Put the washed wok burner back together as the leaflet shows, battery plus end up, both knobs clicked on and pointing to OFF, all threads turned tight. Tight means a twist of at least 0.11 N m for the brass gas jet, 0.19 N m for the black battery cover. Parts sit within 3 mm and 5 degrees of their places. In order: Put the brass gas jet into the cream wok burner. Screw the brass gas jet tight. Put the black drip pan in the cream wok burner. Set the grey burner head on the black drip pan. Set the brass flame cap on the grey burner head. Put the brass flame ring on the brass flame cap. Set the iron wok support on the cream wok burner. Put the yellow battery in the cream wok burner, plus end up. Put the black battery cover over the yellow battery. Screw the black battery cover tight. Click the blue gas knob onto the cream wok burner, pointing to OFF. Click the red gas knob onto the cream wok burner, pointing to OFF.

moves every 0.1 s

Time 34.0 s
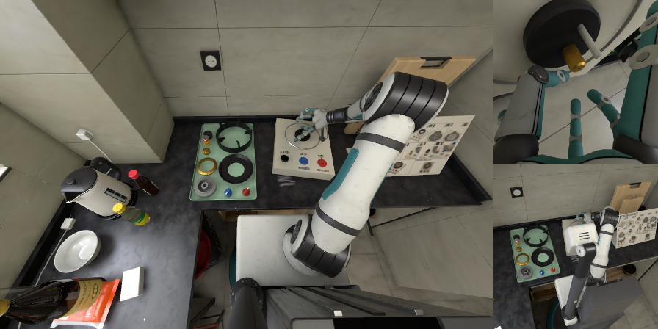C558 R571660416439564547450423540040t500471647i613463629m517523647r484522646l387463629e571555317

R472499508
R482499494
R495498486
R507499483
R515500479t500498500
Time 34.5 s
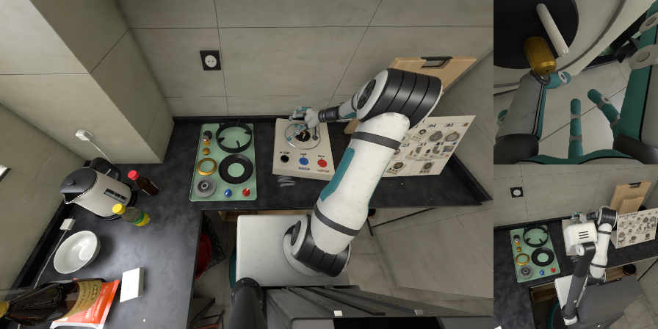C559 R562660417439564548449423538038t500474647i613463629m517523647r484522646l387463629e568553316

R519500478
R518500480
R517500480t500498500
R517500486
R516500499t500498500
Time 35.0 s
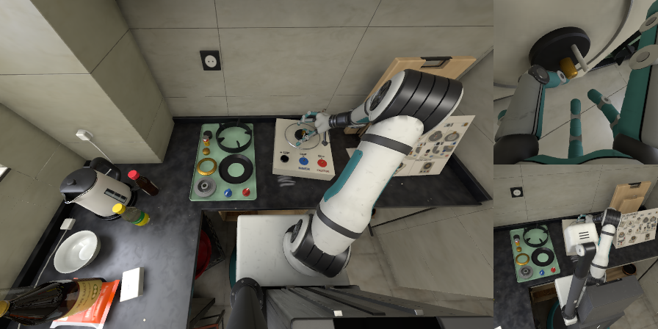C559 R572660409439564548449423538039t500473646i613463629m517523647r484522646l387463629e572552313

R506500512t500498500
R489500523
R473500525t500501500
R467499519
R471498508
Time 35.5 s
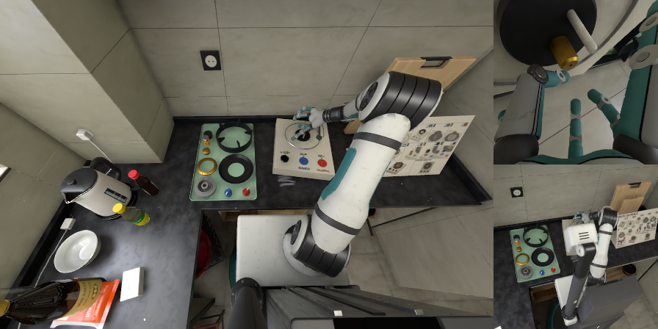C558 R566660419439564547450423540040t500472646i613463629m517523647r484522646l387463629e570555318

R482498494
R496498486
R508499483
R515501479
R519500478t500497501
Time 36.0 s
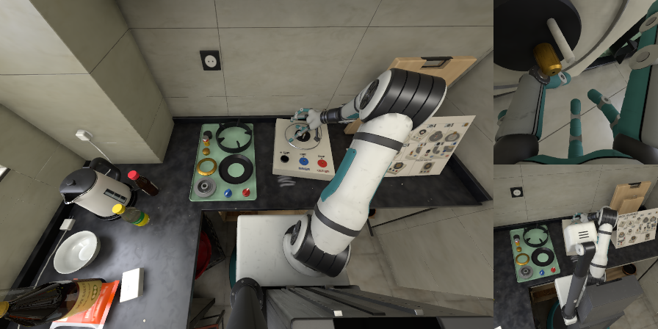C559 R564660415439564547449423538038t500474646i613463629m517523647r484522646l387463629e569552315

R518500479t500497501
R517501480t500496501
R517503486t500494502
R517503498t500491503
R507503512t500489504
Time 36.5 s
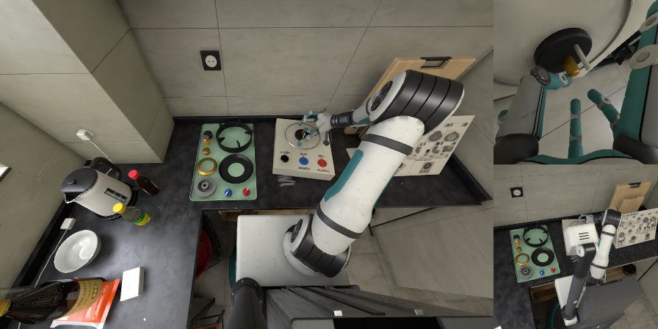C558 R575660409440564547449423539039t500473646i613463629m517523647r484522646l387463629e574552314

R489500524t500496501
R473499524t500502500
R467498519t500503499
R473499511
R487499504
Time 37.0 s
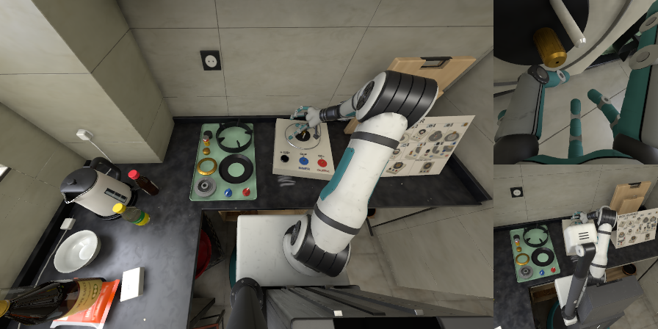C558 R563660420440564547450423540040t500471647i613463629m517523647r484522646l387463629e569555319

hold
hold
hold
R497499493
R495499486
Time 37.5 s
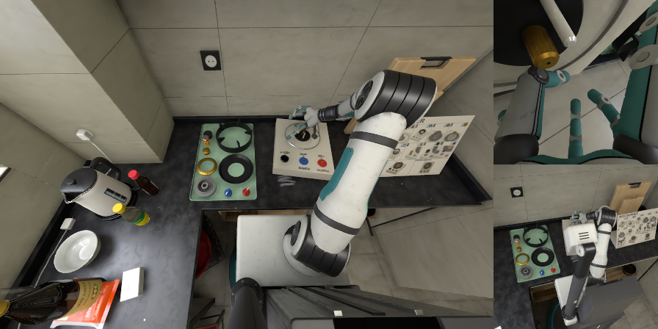C558 R562660419440564548450423540040t500472647i613463629m517523647r484522646l387463629e568554318

R502499484
R511500482
R517501478
R517500479
R517502480t500496501
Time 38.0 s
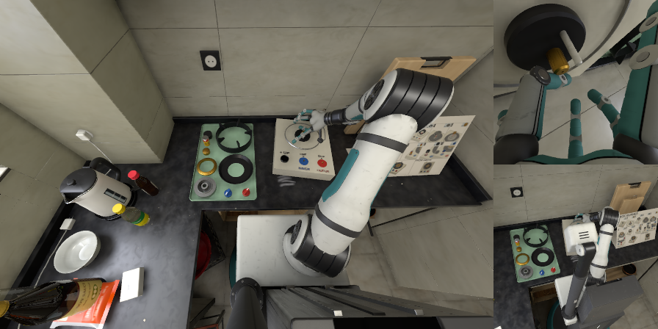C559 R567659412439564548449423538037t500476645i613463629m517523647r484522646l387463629e570552314

R517503482t500494502
R517503493t500492503
R513503506t500489504
R497501519t500490504
R480499525t500499500
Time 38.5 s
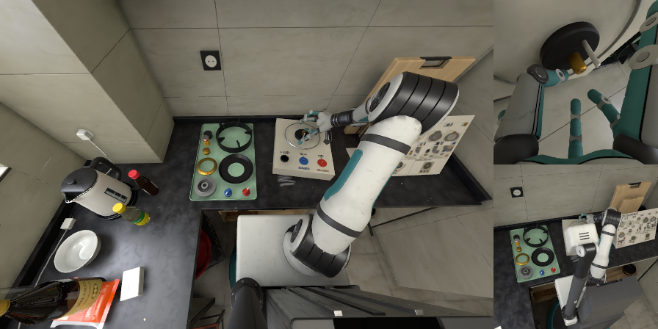C558 R575660411440564548450423539041t500469647i613463629m517523647r484522646l387463629e573554316

R469499522t500503499
R467499514
R476498501
R488498490
R503499485t500501500
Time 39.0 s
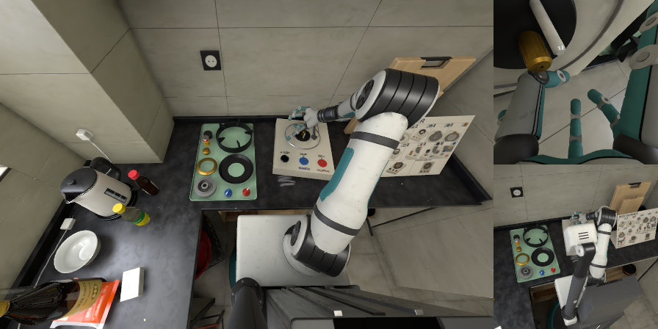C558 R562660418440564548450423540040t500472647i613463629m517523647r484522646l387463629e568553317

R512501481
R518501478
R518502479t500495501
R518503480
R518503482t500492502
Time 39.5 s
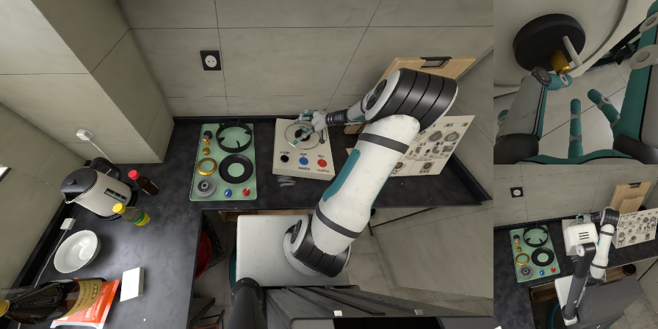C558 R570659410440564548449423539036t500478645i613463629m517523647r484522646l387463629e571551313

R518503493t500490503
R514503506t500488504
R498502518t500489503
R481499525t500501500
R469498523t500504499
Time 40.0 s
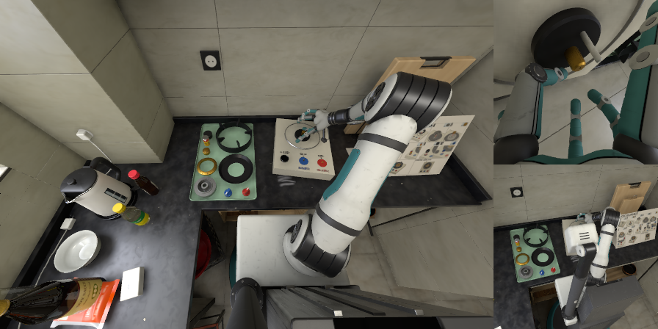C558 R571660415439564547450423540043t500467648i613463629m517523647r484522646l387463629e572555317

R467498514t500505499
R476499501
R489499490
R503499485
R512500481
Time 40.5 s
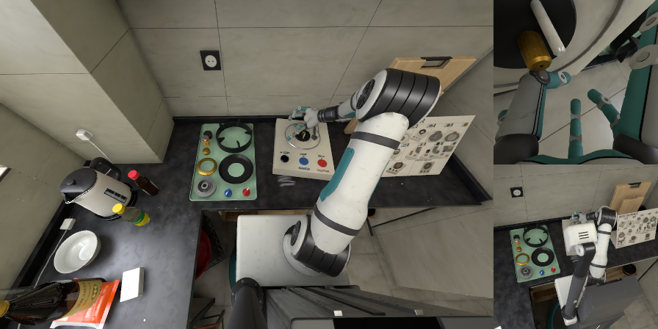C559 R562660417439564548449423538038t500475646i613463629m517523647r484522646l387463629e568553316

R518500478
R519502479t500495501
R519503480t500493502
R519503483t500491502
R518503494t500490503
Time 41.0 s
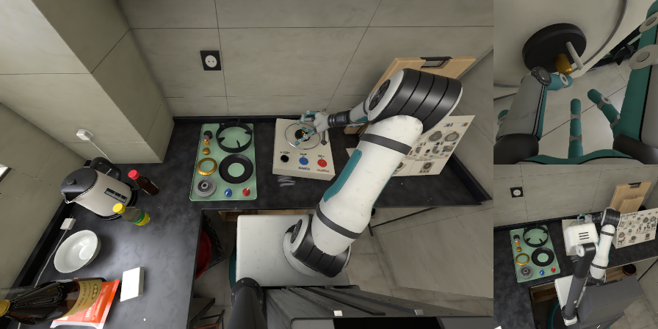C558 R572659409440564548449423539035t500479644i613463629m517523647r484522646l387463629e572551313

R515503506t500488504
R498502518t500490503
R481499525t500501500
R469498522t500504499
R467498514t500505499
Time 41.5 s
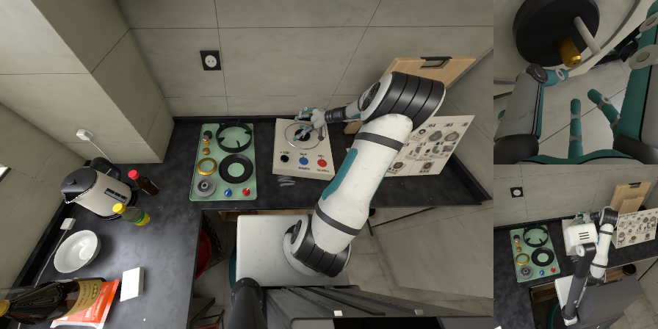C558 R568660418439564547450423540041t500469647i613463629m517523647r484522646l387463629e571555318

R476499501
R488499490
R503499485
R512500481
R519501478t500496501
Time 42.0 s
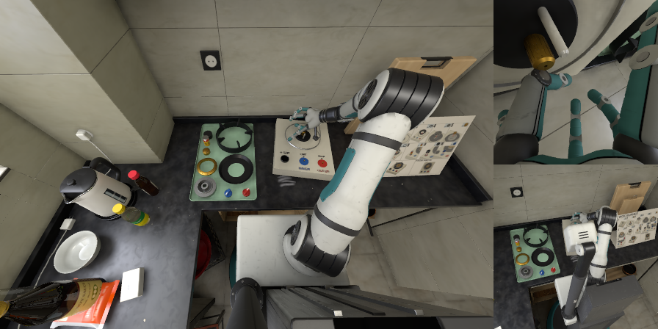C559 R564659415439564547449423538036t500477646i613463629m517523647r484522646l387463629e569552315

R520502479t500494501
R519503480t500492502
R519503483t500491502
R518503494t500489503
R515503507t500487504
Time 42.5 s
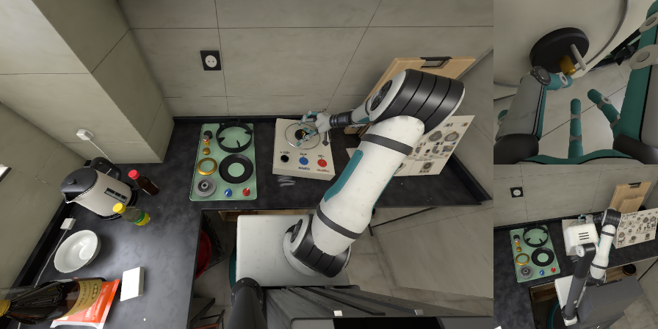C558 R573659409440564548449423539035t500478644i613463629m517523647r484522646l387463629e573552313

R498502518t500488504
R481499525t500501500
R469498522t500505499
R468499515
R480499507
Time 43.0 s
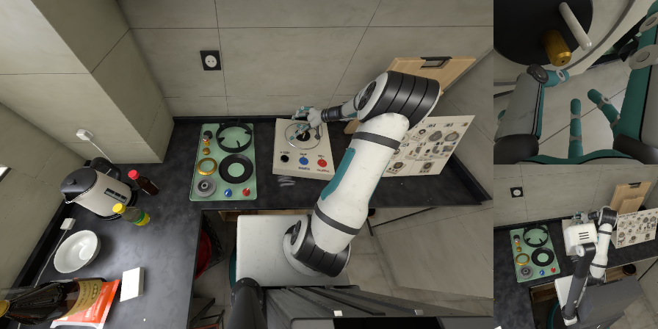C558 R564660419440564547450423540040t500471647i613463629m517523647r484522646l387463629e569555318

R493499502t500501500
Rt500501500
R501499499
R500499498
R497499493
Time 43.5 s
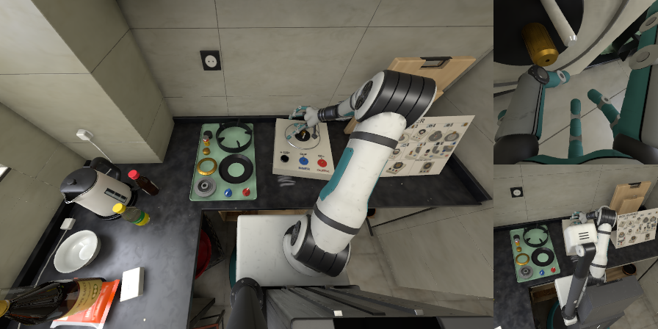C558 R562660420440564548450423540040t500472647i613463629m517523647r484522646l387463629e568555319

R495499487
R502499484
R512500482
R518501478
R519502479t500494501
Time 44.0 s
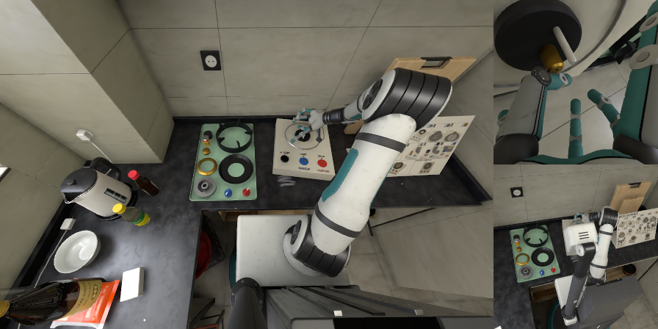C558 R567659412440564547449423539036t500477645i613463629m517523647r484522646l387463629e569552315

R519503481t500493502
R518503484t500491502
R517503494t500489503
R514503506t500487504
R498502518t500489504
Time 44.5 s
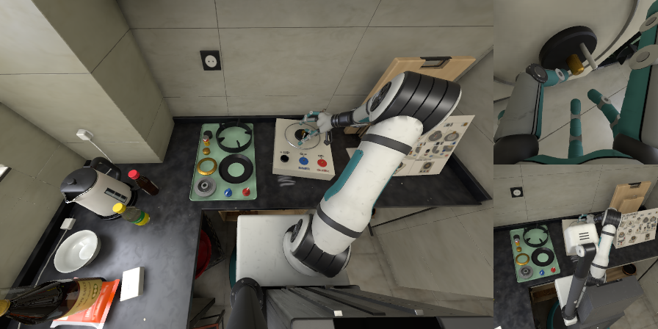C558 R575660411440564548450423540043t500467648i613463629m517523647r484522646l387463629e574553314

R480499525t500501500
R469498523t500505499
R468496516500500499500
R480486507500498497500t500503499
R495475499499494493500
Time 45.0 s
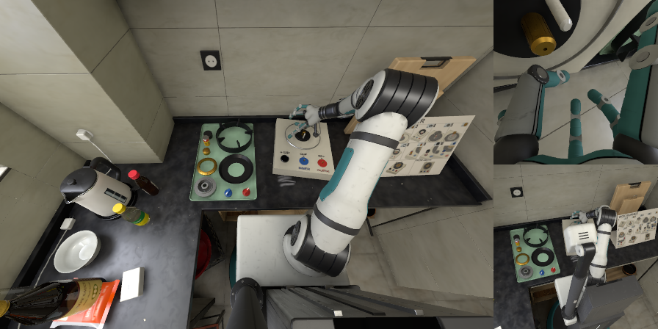C558 R563658420440565546448424539040t500471647i613463629m517523647r484522646l387463629e568554318

R505477492496486484500
R509487486493478474500
R514496480492474469500
R518502474491473468500
R517506473491472468500
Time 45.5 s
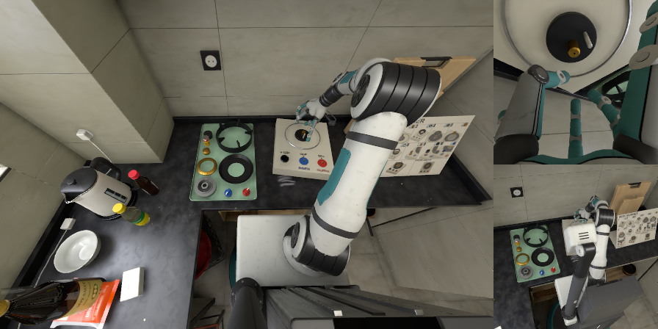C558 R569653411464592518410461518040t500472647i613463629m517523647r484522646l387463629e561549314

R514509477491473469500
R509511486493479475500
R504512493495485482500
R502508496497492490500
R500502498499497496500
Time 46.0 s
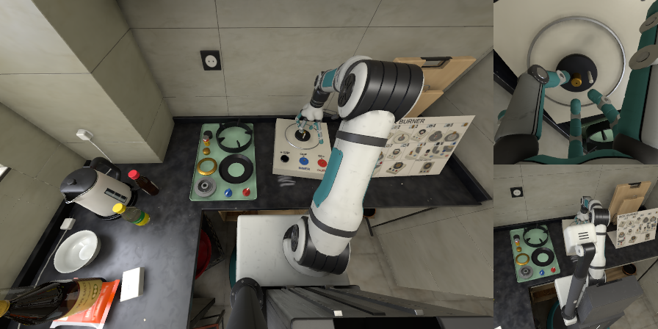C558 R574659404499600501401499487040t500472647i613463629m517523647r484522646l387463629e555548315

hold
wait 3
R501500498
hold
hold
hold
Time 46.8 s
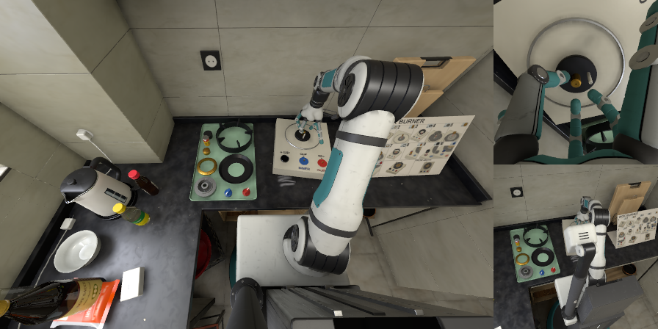C558 R574659403500600500401500487040t500472647i613463629m517523647r484522646l387463629e555548315

R500509499t500503500m497497500r502498500
R499518500499500500500t500502499m498498499r501499500
R499519500t500509496i498501502m495493496r505494497l502501502
R500514500t500502500i500500499m499498500r501499500l500500499
Rt500503499i499500500m498497499r502497499l501500500
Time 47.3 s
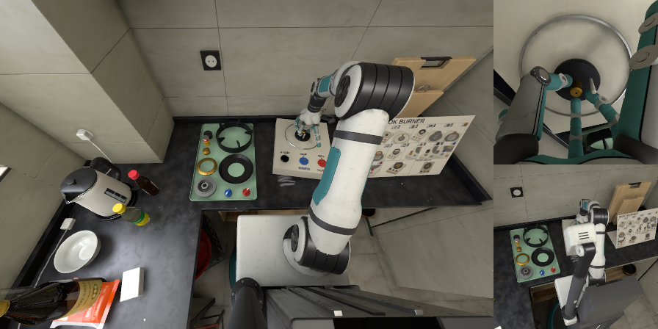C558 R574666404500600499401500487028t500478644i611464631m513518645r487518645l389464630e555551319

R500501498t500509496i497501502m495492496r505493496l504502504
Rt500498501i502499499m501501501r499502501l498500499
Rt500502500i500500501m499498500r501498500l501500501
Rt500494504i502499498m502504503r497504503l498499498
Rt500500502m499499502r501499502
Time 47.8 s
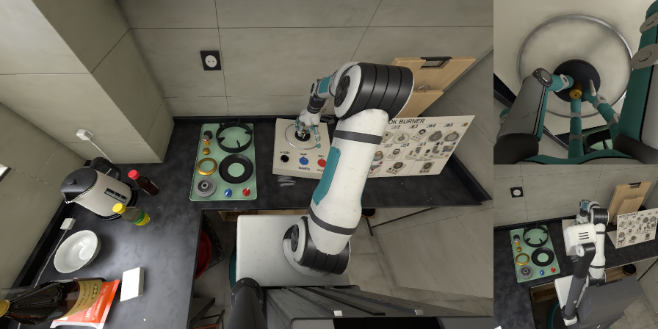C558 R574667403500600499401500487024t500480645i612464630m512516645r488517645l389464631e555551319

Rt500504502m497497502r503497502
Rt500509500m495493500r505493500
Rt500505500m496495500r503495500
Rt500505500m497495500r503495500
Rt500506497i500500501m497495497r503496498
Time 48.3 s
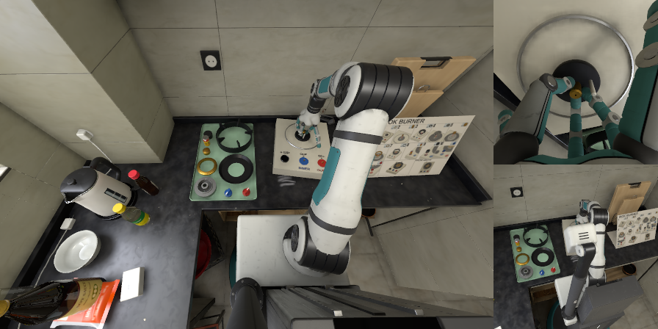C558 R574667403500600499401500487015t500484647i612463629m509512648r491513647l387463629e555551319

Rt500517490i497501503m491487490r509488491l503501502
Rt500525482i494502505m486481484r513482485l506502505
R501499499500506500500t500520486i494502505m489484487r510486488l506502505
R501499499500512500500t500515490i494502505m492488491r506490492l506502505
R501499499500515500500i494502505m491487490r506488492l506502505
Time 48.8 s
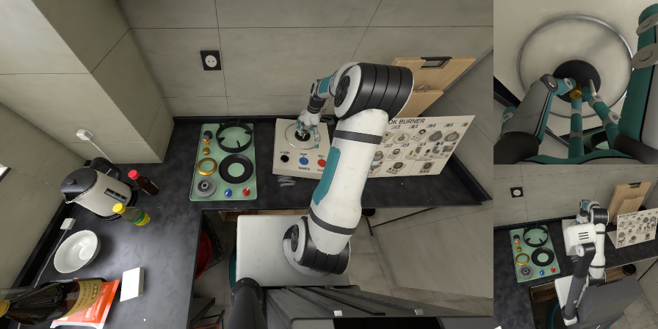C558 R574667403500600499400500493011t500486646i607465634m508511647r493512646l393465634e555551319

R500498499500515500500t500517489i494502504m489486489r507486491l506502504
R500498499500515500500t500519488i494502504m487485488r508485490l506502504
R500498499500515500500t500521486i494502504m485484487r509484489l506502504
R500498499500515500500t500522485i494502504m484484486r509482488l507502504
R500498499501515500500i493502504m483484485l507502504
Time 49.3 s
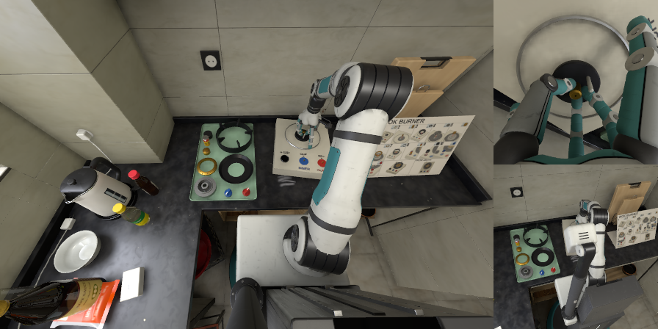C558 R574667403500600499402500521011t500486646i598468640m510509646r493513646l402468641e555551319

R501498500501515500500t500524483i493502504r510480486l506502503
R501498500500515500500t500525482i495502503m481484484r510479485l505502502
R500498500500515500500t501526480i496502502m480483482r511477483
R500498500500515500500t501526480m479483481r510476483l502501501
R500498500500515500500t501526480r509476483
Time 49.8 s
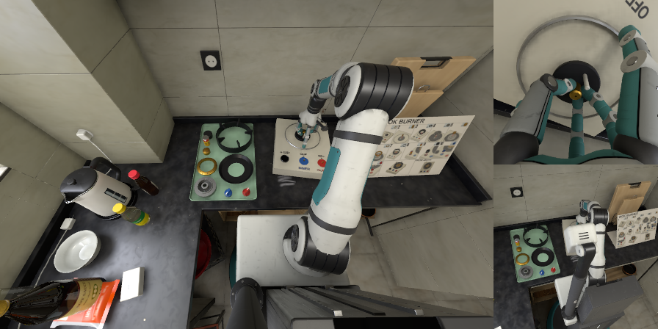C558 R574667403500600499413500549011t500487645i589471645m511508646r495513646l411471645e555551319

R500498500500514500500t501526481m478484482
hold
R500498500501503500500t501526481m477485482
hold
Rt501526481m476485482r508475484
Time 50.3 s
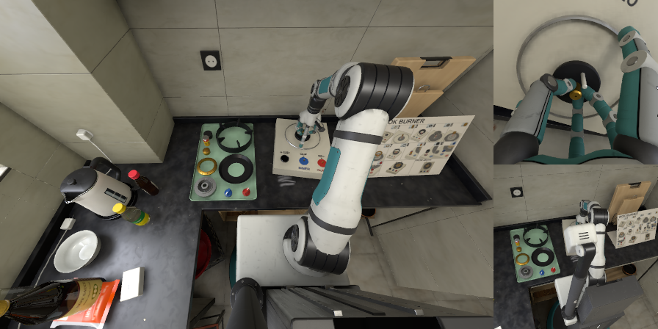C558 R574667403500600500420500560011t500487645i589471645m511508646r495513645l411471645e555551319

R500498500500500500500t502526481m476485481r507475483
Rt502526481m475485481
Rt501520486m483485486r509482488
Rt500507496m493496496r502493497
R500497500t500499500m501500500r500501500
R500496500r499500500
R501496499t500500499m500501499r499500499
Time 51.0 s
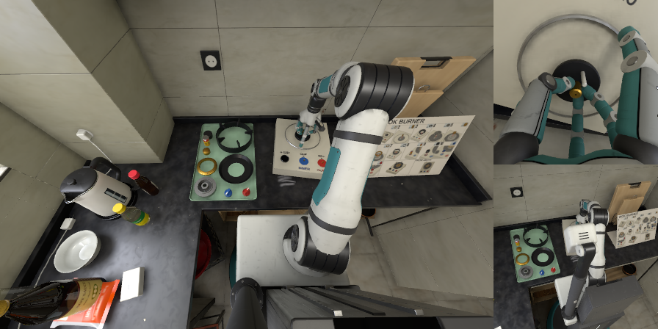C558 R574666404500600500420500560015t500484646i589471645m513510647r494514646l411471645e555551319

R501495499r499501499
R500492499t500498499m501502499r498503500
R500489499t500493500i508497496m503507500r495505501l492497496
R500486499t500488500i515495491m504511500r492507501l485495491
R500485499t500490501i515495491m504510501r492506501l484495490
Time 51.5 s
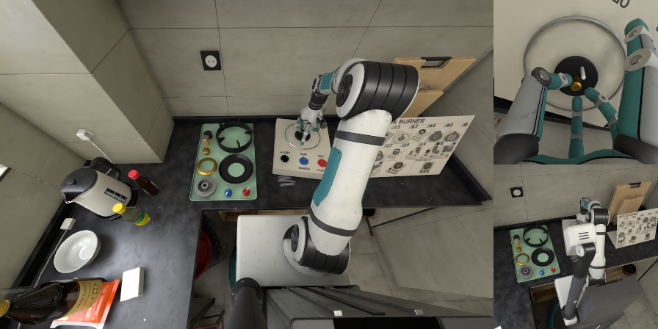C558 R574661404500600500420500560032t500475646i599468640m515518646r488520646l401468640e555549317

R500486499t500495501i513496491m502506501l486496490
R501491499i510497492l491497493
Ri507498494l493498495
Rm500501500r499500500
Ri502499498l498499498
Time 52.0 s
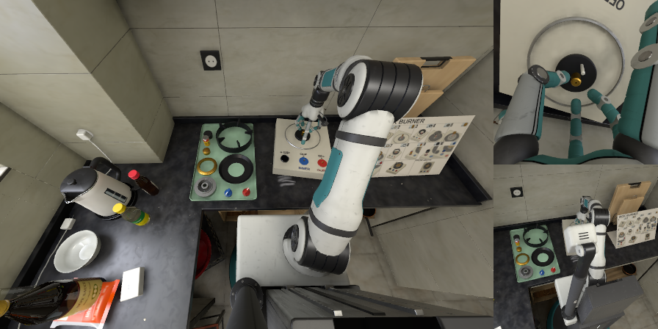C558 R574658403500600500420500560039t500472647i612464630m517522647r484523647l388464630e555548315

R500499499t500499500m500501500r499500500
Rt500486504m508511504r492511504
Rt500454504i501500499m526536504r474536504
Rt500432493m542559492r458559492
Rt500432478m542558479r458558479
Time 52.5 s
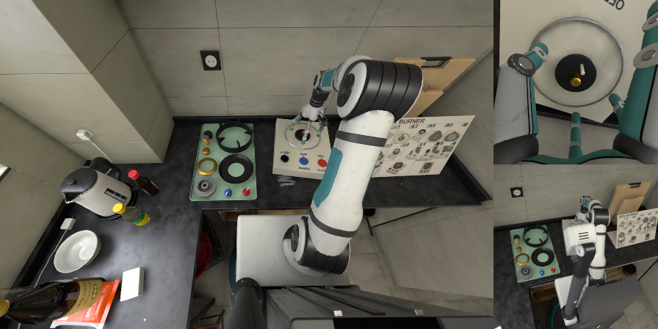C558 R574658403500600500420500560151t500415647i613464629m549567649r452567649l389464631e555548315

Rt500456477i500500499m529540477r471540477
Rt500479485
Rt500493494
hold
Rt500495495
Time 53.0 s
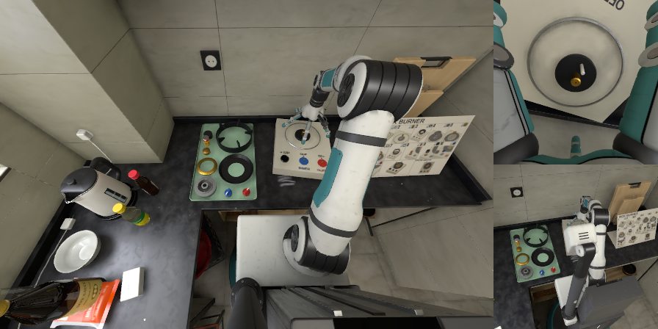C558 R574658403500600500420500560158t500384629i612464629m569595629r431596629l389464631e555548315

Rt500498497
R498498499t500501500i498500501m499499501r501498501l500500499
R489492499503501500500t500505504i494502504m497495504r503495504l504501502
R477486497506501499500m494492505r505492505l507503503
R460488493509498498500t500505504i495502503m498497502r503496503l506502502
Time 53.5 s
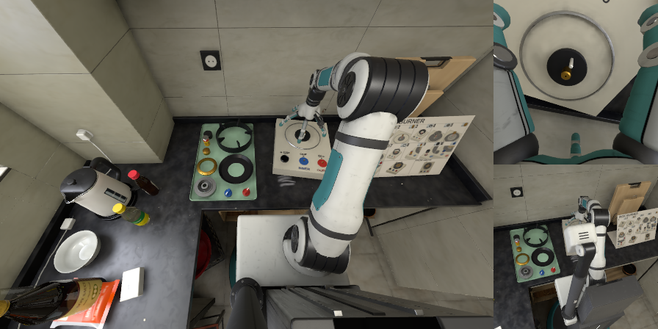C558 R567655403501600506421497561158t500388631i606466633m565589634r435589634l396466637e552545312

R447493490512495499500t500506505i495502503m498497502r503496502
R441496485514493500500t500504502m498497502r502497502l494498495
R441498480514493501500t500512507i483505509m488484510r511485509l508502505
R443499475513492501500t500501501i499500501m499499500r501499501l501500500
R445500472513492502500t500501501i496501502m498498501r502497502l504501502
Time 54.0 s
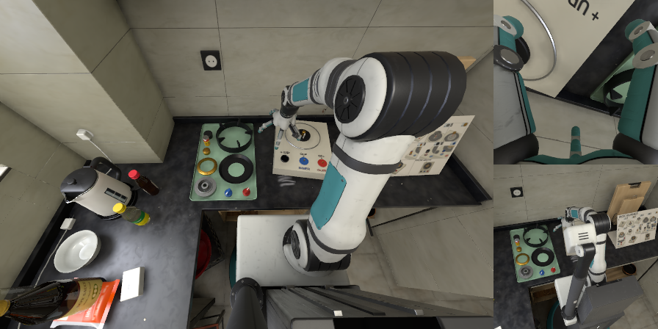C558 R536654394499595530413484547158t500396637i597469639m560582638r441582639l400467637e542535295

R447501467512492504500t500496498i507498496m504506496r496506496l498499498
R450502463510492504500r497504497
R453503460508492504500
R455505459506492505500l499500499
R457510458502494505500
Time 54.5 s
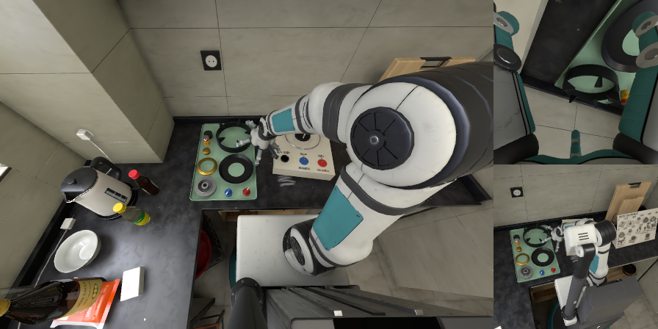C558 R509656375487589544409472531158t500393635i602467636m562586636r437586636l399467636e539530277

R458514457496496505500
R458519459490499504500
R460522463486502502500
R467520469487504501500
R476514476490505502500
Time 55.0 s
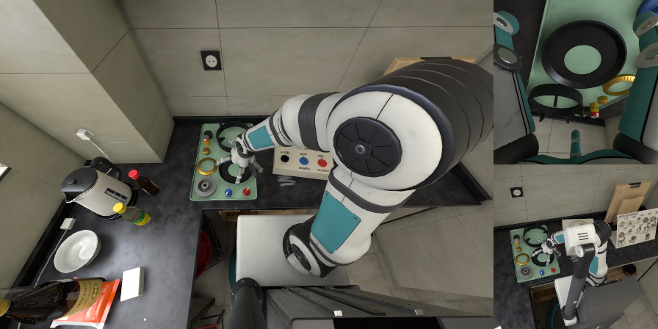C558 R488666355484594529411474538158t500393635i602467636m562586636r437586635l398467635e534531278

R488507487494504502500
hold
hold
R501499499
R500501500499500499500t500502502i498500502m500499501r500500501l501501501
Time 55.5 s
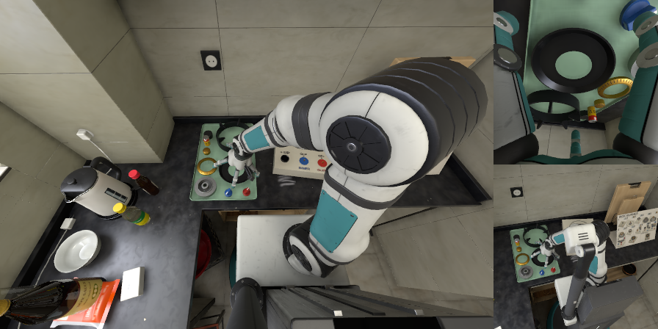C558 R486667353484595526413474541158t500393635i602467636m562586636r437586635l398467635e532531280

R497509506493500495500t500501500i499500501m501500500r500501500
R493518513486500492500t500507504i489503506m494492506r506492506l510503506
R492526516484500491500t500501501i497501502m499499501r502498502l501500501
R494530513485500491500i497501502m498498502r502497502l502500501
R497528508490500494500t500507504i487504506m492489506r508489506l512504506
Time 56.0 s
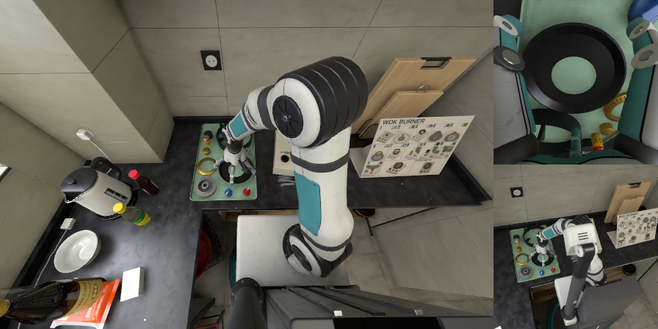C558 R483678358497600504411496545158t500396638i597469639m560583638r440583639l402468638e521539298

R499524503496500497500t500500501i502499499m500501500r499501500l499500500
R500517500499500499500t500499499m502503498
R500511499
R501506500i503499498
hold
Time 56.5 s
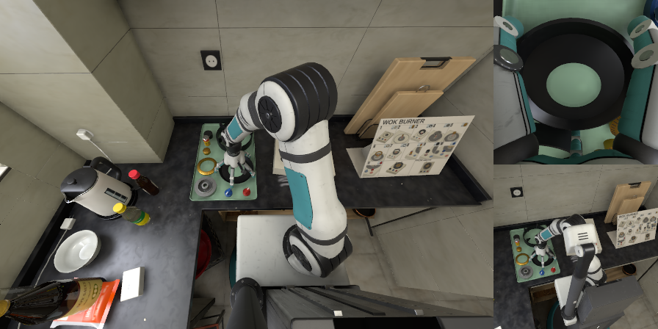C558 R483687359500600500411500545158t500397638i598468638m560583638r439584639l402468638e516545305

Rr500500499
R500498499
hold
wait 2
R501498500
hold
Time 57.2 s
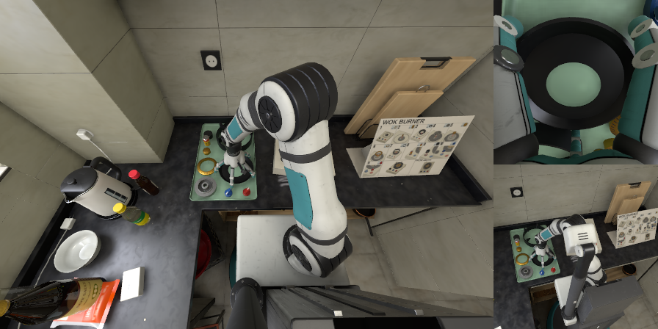C558 R483687359500600500411500545158t500397638i598468638m560584638r439583638l402468638e516545305

hold
R501499499
hold
R502499499t500502502i497501502m499498502r501498502l504501503
R504499499t500503503i496502503m498497503r502497503l506502504
R504499500t500503503m498496503
Rt500505503i496501503m497496503r503496503l506502503
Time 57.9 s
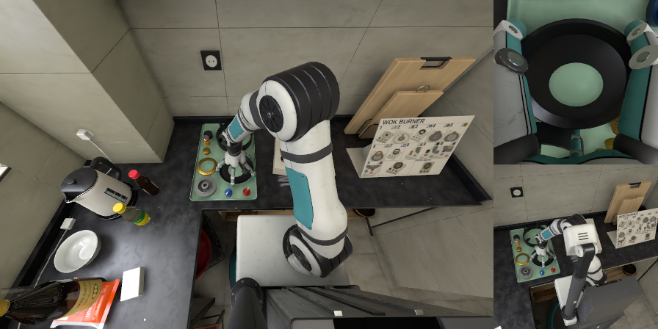C558 R484687359500600500411500545158t500400641i595469641m559581641r441581641l406470641e517544305

Rt500505503i496501503m497496503r503496503l500499500
Ri500500499m499500500r503496503l499500499
Rt500501500i496501502m498497502r502497501l504501502
R501500499t500508503i486504506m492489506r508489505l514504506
Rt500515505i476508509m486480508r514482507l523507508
Rt500517506i473509509m484478508r515479508l525508508
Rr515480508
hold
R501497499
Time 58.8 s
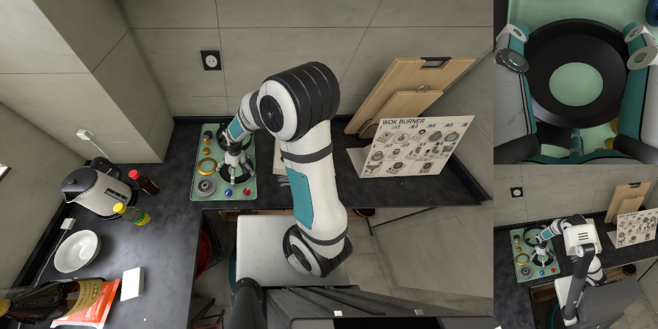C558 R484687359500600500411500545158t500404643i592470642m557578642r443577643l409470642e517544305

R501490499
R503479498504500502500
R507468496510501506500
R515461501516503510500
R525457510522507513500
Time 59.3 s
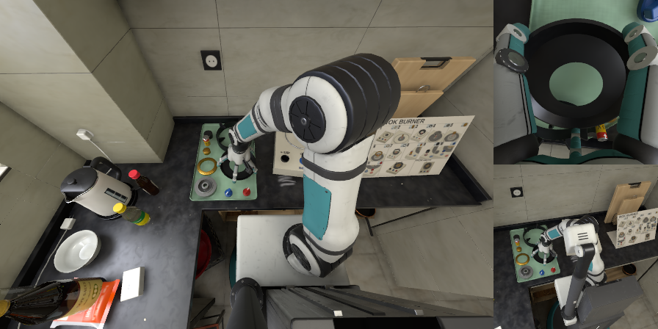C558 R487675360492599514412486546158t500404643i592470642m557578642r444577643l409470642e526536293

R534458520522510512500
R540462527518512509500m486478508
R543468533512514505500
R546474536507514502500
R548480539502514500500
